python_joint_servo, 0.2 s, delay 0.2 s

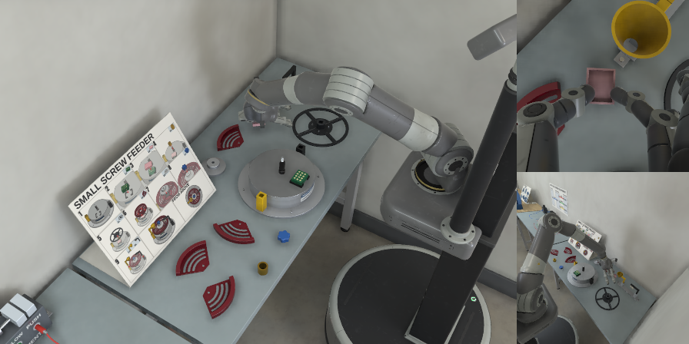R joints -47 47 -49 103 -2 31 142, 688 -24 58, 32 -45 -83, -78 -62 3, 20, tips 0 -23 175, 30 102 173, 0 20 177, -30 103 173. Torso joints 684. Base. Camera -129 1231 1415, 37 -57 -74, -84 -55 0
arm.servo_j([-0.817, 0.826, -0.848, 1.797, -0.037, 0.548, 2.471])
arm.gripper.move(0.020)
arm.move_thumb(0.000, -0.023, 0.175)
arm.move_index(0.030, 0.102, 0.173)
arm.move_middle(0.000, 0.020, 0.177)
arm.move_ring(-0.030, 0.103, 0.173)
torso.move(0.684)
base.move(0.000, 0.000, 0.000)

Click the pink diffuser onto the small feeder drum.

arm.servo_j([-0.605, 0.547, -0.676, 1.953, -0.058, 0.532, 2.115])
arm.gripper.move(0.005)
arm.move_thumb(0.000, -0.016, 0.173)
arm.move_index(0.030, 0.098, 0.175)
arm.move_middle(0.000, 0.011, 0.174)
arm.move_ring(-0.030, 0.096, 0.175)
